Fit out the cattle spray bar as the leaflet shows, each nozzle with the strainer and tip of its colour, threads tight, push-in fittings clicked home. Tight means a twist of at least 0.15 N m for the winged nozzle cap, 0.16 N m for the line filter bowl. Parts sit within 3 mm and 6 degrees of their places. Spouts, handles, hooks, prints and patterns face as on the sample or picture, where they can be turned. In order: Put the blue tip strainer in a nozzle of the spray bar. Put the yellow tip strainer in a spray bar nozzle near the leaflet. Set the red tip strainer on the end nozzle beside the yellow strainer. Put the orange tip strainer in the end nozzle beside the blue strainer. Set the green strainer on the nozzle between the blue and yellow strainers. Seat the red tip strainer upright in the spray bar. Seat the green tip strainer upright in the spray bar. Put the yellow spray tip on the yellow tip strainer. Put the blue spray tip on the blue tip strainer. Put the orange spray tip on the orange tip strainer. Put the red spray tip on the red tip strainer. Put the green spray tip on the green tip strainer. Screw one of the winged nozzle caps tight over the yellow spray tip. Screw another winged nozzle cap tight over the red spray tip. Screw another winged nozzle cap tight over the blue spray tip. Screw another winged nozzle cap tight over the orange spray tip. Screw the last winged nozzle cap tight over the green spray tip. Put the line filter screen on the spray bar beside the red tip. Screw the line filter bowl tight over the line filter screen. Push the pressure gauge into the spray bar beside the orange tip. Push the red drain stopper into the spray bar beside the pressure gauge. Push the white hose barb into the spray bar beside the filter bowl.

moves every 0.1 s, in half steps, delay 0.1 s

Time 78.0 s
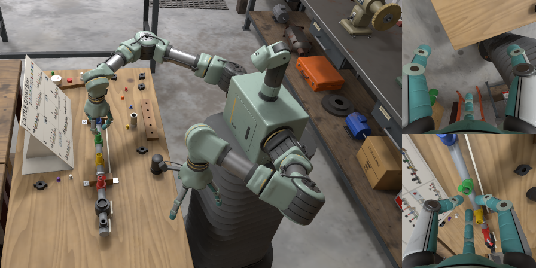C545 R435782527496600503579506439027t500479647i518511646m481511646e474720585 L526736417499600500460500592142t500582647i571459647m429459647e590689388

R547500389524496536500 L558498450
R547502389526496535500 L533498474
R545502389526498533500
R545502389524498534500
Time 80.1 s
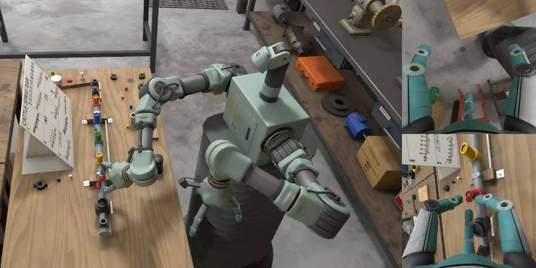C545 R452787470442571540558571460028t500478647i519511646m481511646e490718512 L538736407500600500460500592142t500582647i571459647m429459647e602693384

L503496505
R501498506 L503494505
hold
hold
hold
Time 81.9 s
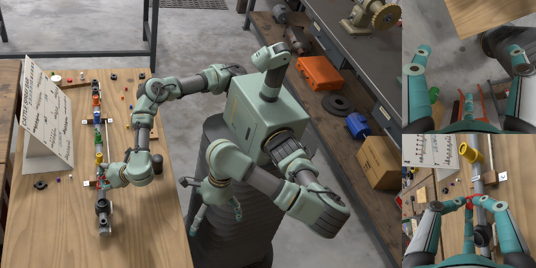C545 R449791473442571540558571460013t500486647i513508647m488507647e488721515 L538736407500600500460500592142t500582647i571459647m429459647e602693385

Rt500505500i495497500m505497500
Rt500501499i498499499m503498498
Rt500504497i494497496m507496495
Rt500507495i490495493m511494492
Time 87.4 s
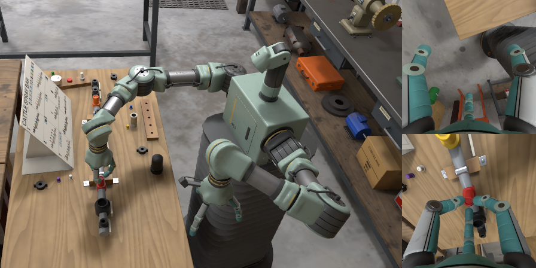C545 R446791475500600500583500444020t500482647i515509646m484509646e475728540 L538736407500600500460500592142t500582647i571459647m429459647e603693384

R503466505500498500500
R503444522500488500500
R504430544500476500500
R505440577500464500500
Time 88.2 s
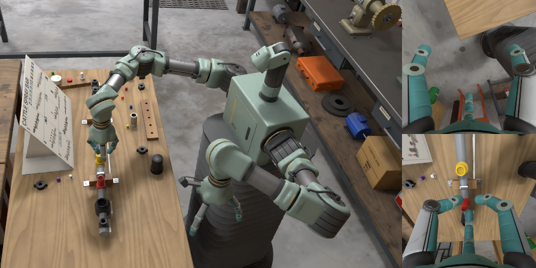C545 R447778494500600500595500469027t500478647i519511646m481511646e473718557 L538736408500600500460500592142t500582647i571459647m429459647e603693385

R509498621500458500500
R509496621500458500500
R508498619500458498500
R507500611500460498500
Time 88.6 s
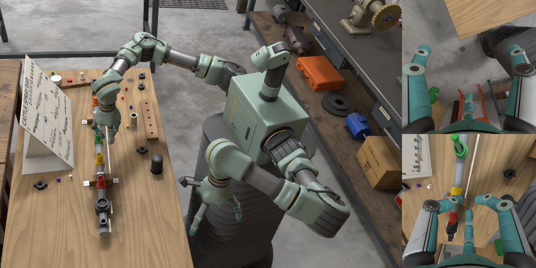C545 R448778515500600500600500494027t500478647i519511646m481511646e473717578 L538736407500600500460500592142t500582647i571459647m429459647e603693384

R506502599500466500500
R506508570502474500500
R505514542502482500500
R504512516
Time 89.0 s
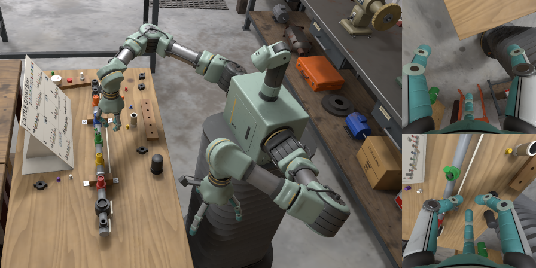C545 R448779531500600500599500514027t500478647i519511646m481511646e477717594 L538736408500600500460500592142t500582647i571459647m429459647e603693384

R501506506
hold
hold
hold
hold
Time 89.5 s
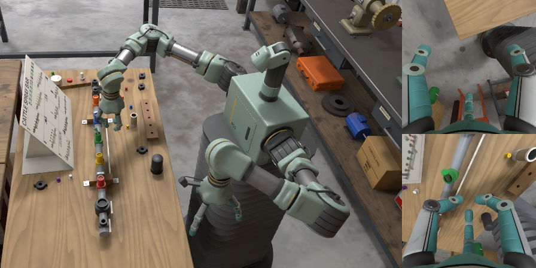C545 R448780532500600500599500517027t500478647i519511646m481511646e477718596 L538736408500600500460500592142t500582647i571459647m429459647e602693385

hold
R502498500
R502498498
hold
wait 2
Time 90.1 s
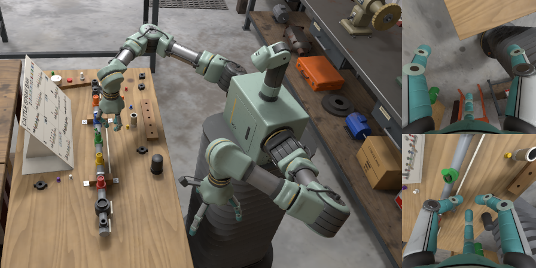C545 R448780531500600500599500517027t500478647i519511646m481511646e477718595 L538736408500600500460500592142t500582647i571459647m429459647e603693385

B501500500
B508495500
B519488500
B529482500
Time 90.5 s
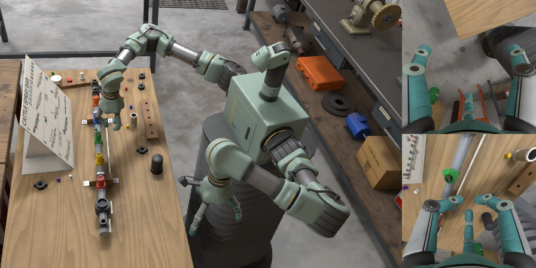C545 R447780531500600500599500517027t500478647i519511646m481511646e476718596 L537736408499600500460500592142t500582647i571459647m429459647e601693385

B533480500
B530482500
B518489500
hold
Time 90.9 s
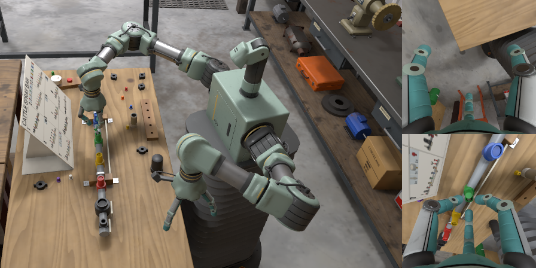C545 R429782534502600500599498517027t500478647i519511646m481511646e461718597 L518736410501600500460501592142t500582647i571459647m429459647e586693387

hold
hold
hold
hold
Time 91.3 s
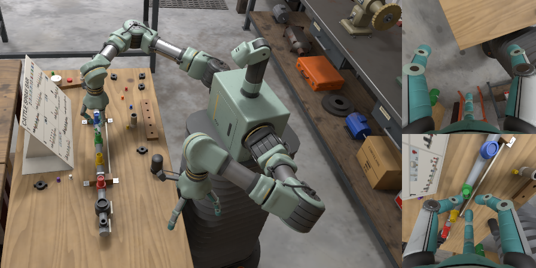C545 R433779534499600500599501517027t500478647i519511646m481511646e460717599 L524735410499600500460500592142t500582647i571459647m429459647e587694387

hold
hold
hold
hold
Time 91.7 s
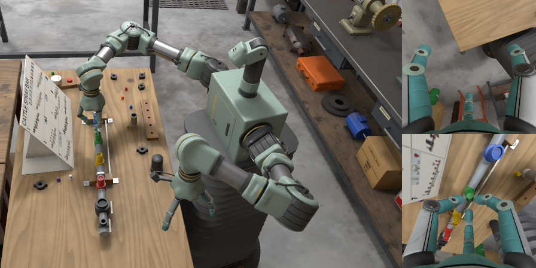C545 R430781534501600500599499517027t500478647i519511646m481511646e460718598 L519736410501600500460500592142t500582647i571459647m429459647e585693387

hold
hold
hold
R498502502495500497500
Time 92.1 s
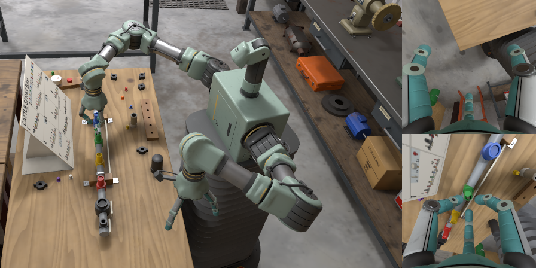C545 R431780534500600500599500517027t500478647i519511646m481511646e460718598 L521736410500600500460500592142t500582647i571459647m429459647e585693387

R499502504490500492500 L500498502
R499504506485500487500
R500504508482498484500
R499506506480498484500
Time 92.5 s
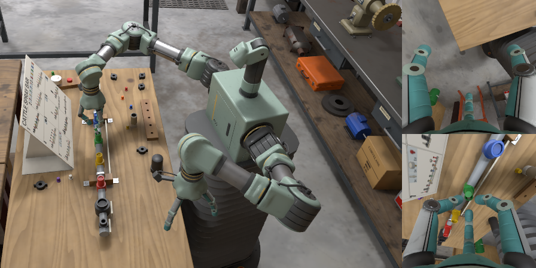C545 R431781534506600494598495517027t500478647i519511646m481511646e460719600 L521736410500600500460500592142t500582647i571459647m429459647e585693387

R497506507478500482500
R497508505478500482500
R497508507478500482500
R499506506478498484500
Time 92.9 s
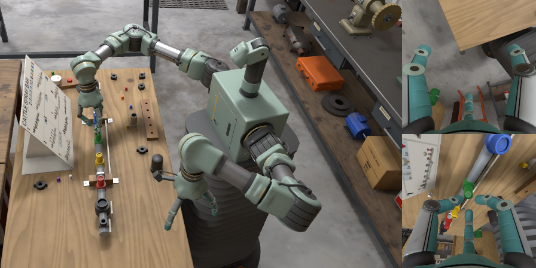C545 R430783535517597482597487519027t500478647i519511646m481511646e461724603 L521736410500600500460500592142t500582647i571459647m429459647e585693387

R499506506478498482500
R499506506480498482500
R499508506480500482500
R499508506480500482500
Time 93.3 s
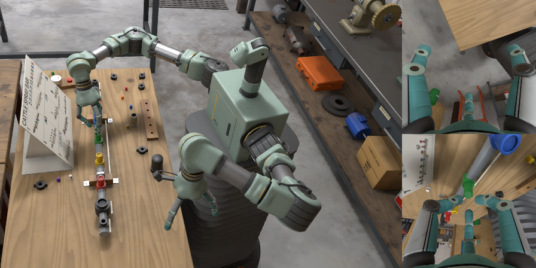C545 R430784535527591470595479522027t500478647i519511646m481511646e461728605 L521736410500600500460500592142t500582647i571459647m429459647e585693387

R499508506478500482500
R499508504478498482500
R499508504478498482500
R499508504480498482500
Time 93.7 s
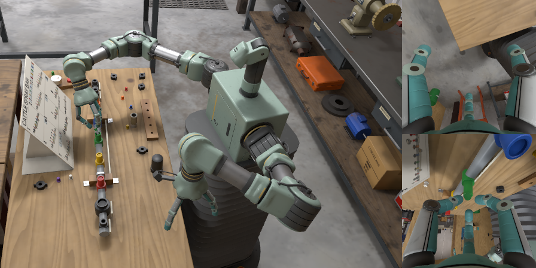C545 R430786536537583458592472526027t500478647i519511646m481511646e462733606 L521736410500600500460500592142t500582647i571459647m429459647e585693387

R499506504480500484500
R499506504482500485500
R501506504485500489500
R500502502490500492500
